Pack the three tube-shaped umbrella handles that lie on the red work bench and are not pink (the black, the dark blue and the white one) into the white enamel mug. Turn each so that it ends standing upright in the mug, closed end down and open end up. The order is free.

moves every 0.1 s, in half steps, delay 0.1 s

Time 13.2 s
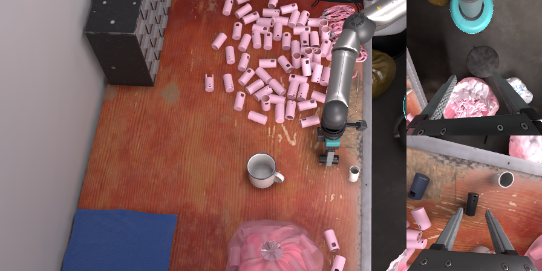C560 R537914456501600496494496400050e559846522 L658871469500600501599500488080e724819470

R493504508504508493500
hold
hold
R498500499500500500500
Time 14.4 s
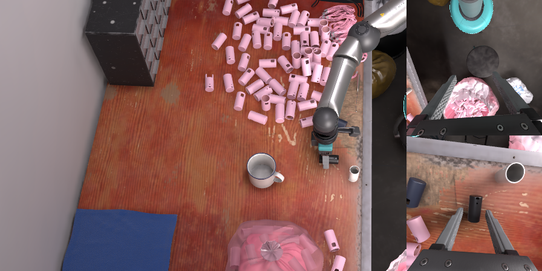C560 R537922457507600499488500401050e563849517 L658871469500600501599500488080e724819470

R500512500
hold
hold
R500500500500500500474
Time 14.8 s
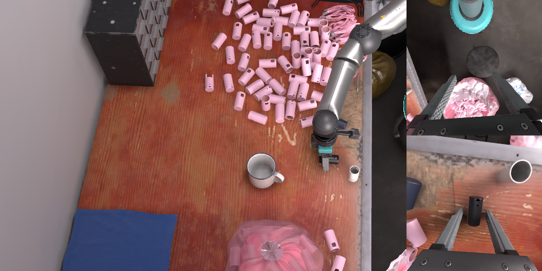C560 R537925457507600498488499401050e564851516 L658871469500600501599500488080e724819470

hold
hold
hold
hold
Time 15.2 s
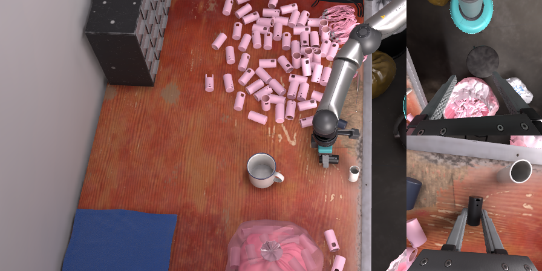C560 R537925457507600498488499401029e564851516 L658871469500600501599500488080e724819470

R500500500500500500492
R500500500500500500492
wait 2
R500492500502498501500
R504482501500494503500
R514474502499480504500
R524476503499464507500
